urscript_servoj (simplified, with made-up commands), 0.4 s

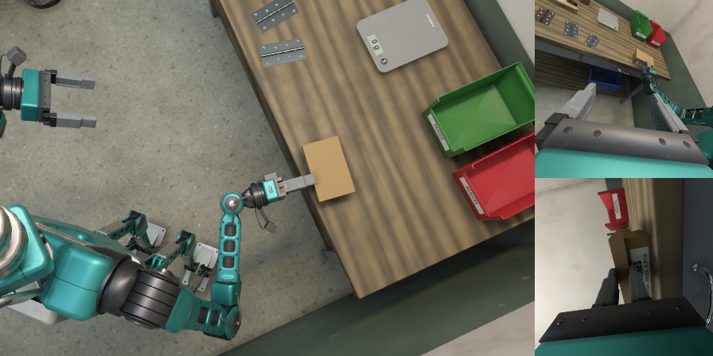R joints -14 25 -7 117 -63 -71 -9, 413 -439 51, 60 -80 -2, -1 2 -100, 22. L joints 42 29 -13 138 -102 91 28, 366 65 271, 35 -79 -50, -78 -54 32, 94. Torso joints 238. Camera 228 -395 1106, 14 6 -99, 36 -93 0
right: servoj([-0.2365, 0.4417, -0.1283, 2.0359, -1.1029, -1.2329, -0.1565])
right: rq_move(195)
left: servoj([0.7364, 0.5027, -0.2191, 2.4043, -1.7764, 1.5859, 0.4830])
left: rq_move(0)
set_torso([0.238])

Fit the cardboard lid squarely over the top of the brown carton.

right: servoj([-0.2372, 0.4413, -0.1283, 2.0359, -1.0998, -1.2333, -0.1594])
right: rq_move(151)
